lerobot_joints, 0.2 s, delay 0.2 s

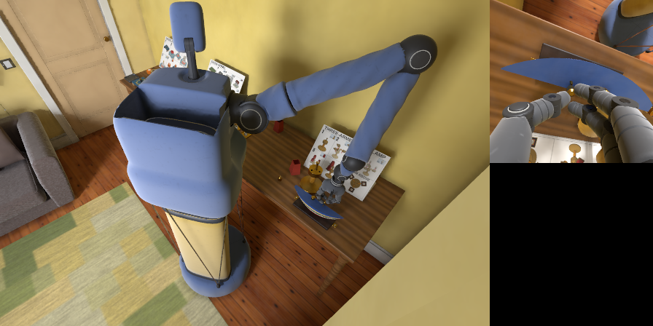R joints -15 124 -85 136 18 -11 14, 119 -656 948, 11 6 -99, 25 96 8, 0, tips 0 -13 176, 15 13 178, -15 5 176. Torso joints 853. Base. Camera -738 -439 2082, 65 17 -74, 25 -97 0
{"j1.pos": -15.2, "j2.pos": 123.6, "j3.pos": -84.9, "j4.pos": 135.9, "j5.pos": 18.2, "j6.pos": -10.5, "j7.pos": 13.7, "grip.pos": 0, "thumb_x.pos": 0.0, "thumb_y.pos": -13.2, "thumb_z.pos": 176.2, "index_x.pos": 15.2, "index_y.pos": 13.2, "index_z.pos": 178.2, "middle_x.pos": -15.2, "middle_y.pos": 5.4, "middle_z.pos": 176.0, "t1.pos": 853.4, "forward.pos": 0.0, "left.pos": 0.0, "turn_left.pos": 0.0}

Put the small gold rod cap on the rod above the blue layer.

{"j1.pos": -15.3, "j2.pos": 123.0, "j3.pos": -85.2, "j4.pos": 136.1, "j5.pos": 18.4, "j6.pos": -11.3, "j7.pos": 13.4, "grip.pos": 0, "thumb_x.pos": 0.0, "thumb_y.pos": -9.1, "thumb_z.pos": 174.5, "index_x.pos": 15.2, "index_y.pos": 5.0, "index_z.pos": 174.8, "middle_x.pos": -15.2, "middle_y.pos": 5.6, "middle_z.pos": 176.0, "t1.pos": 853.4, "forward.pos": 0.1, "left.pos": -0.1, "turn_left.pos": 0.0}
